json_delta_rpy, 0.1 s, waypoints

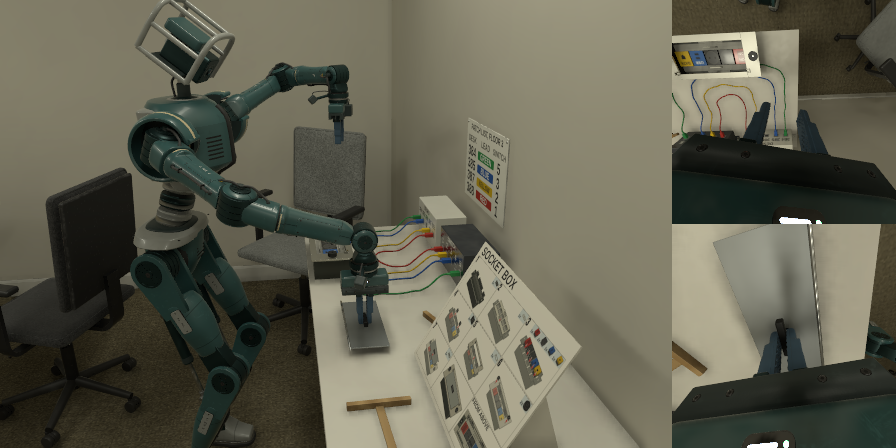R 581 -357 30, 0 -2 -100, -97 -23 0, 10. L 431 287 338, 0 -1 -100, 3 100 -1, 38. Base. Camera 726 -1610 728, -15 93 -34, 99 15 -3

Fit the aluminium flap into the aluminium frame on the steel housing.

{"right": {"position": {"x": -6.4, "y": 10.4, "z": 65.7}, "rotation": {"roll": -0.2, "pitch": -0.1, "yaw": 0.2}, "grip": 0.06}, "left": {"position": {"x": -0.1, "y": 0.3, "z": -0.3}}, "base": {"forward": 0.0, "left": 0.2, "turn_left": 0.0}}
